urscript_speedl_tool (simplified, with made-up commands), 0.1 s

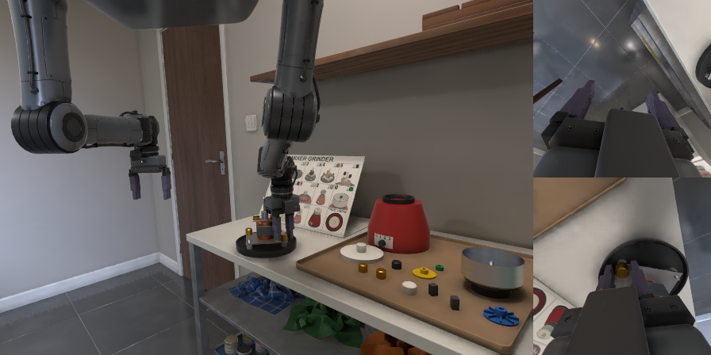R 38 313 926, 0 100 0, -91 0 -42, 31. L -367 176 958, 0 100 0, 98 0 -20, 94. Base. Camera 365, -1 14 99, 100 5 0

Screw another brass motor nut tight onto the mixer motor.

right: speedl(in_tool([0.000, 0.000, 0.000, 0.00, 0.00, 0.00]), a=5)
right: rq_move(171)
left: speedl(in_tool([0.000, 0.000, 0.000, 0.00, 0.00, 0.00]), a=5)
left: rq_move(0)
set_base([0.000, 0.000, 0.00])
